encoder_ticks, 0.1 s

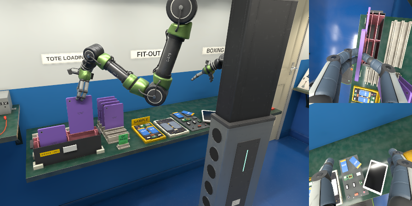R joints 15 -6 117 48 -79 73, 555 -241 1118, 65 -4 -76, -13 -99 -5, 126, tips 0 -75 146, 12 74 147, -12 74 147. L joints 56 8 117 12 -91 128, 324 632 1152, -20 31 -93, 97 16 -15, 2, tips 0 10 144, 12 -10 146, -12 -10 147. Torso joints 831. Base. Camera -756 679 1542, 86 -36 -37, -37 -93 3
2214,1978,3382,2596,1145,2881,126,0,-75,146,12,74,147,-12,74,147,2690,2141,3375,2183,1018,3506,2,0,10,144,12,-10,146,-12,-10,147,831,0,0,2048

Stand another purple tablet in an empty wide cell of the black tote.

2214,1978,3382,2596,1145,2881,126,0,-75,146,12,74,147,-12,74,147,2700,2140,3365,2186,1029,3494,0,0,-17,127,12,13,134,-12,15,134,831,0,0,2048
